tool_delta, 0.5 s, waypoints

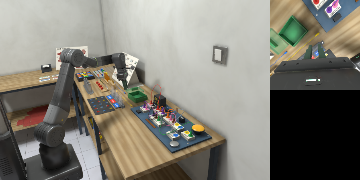R -101 535 1361, 14 99 -3, -19 0 -98, 20. Base. Camera 1483, -2 38 92, 100 6 0

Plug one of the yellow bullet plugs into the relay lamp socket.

R424362514505446551500 B500500500
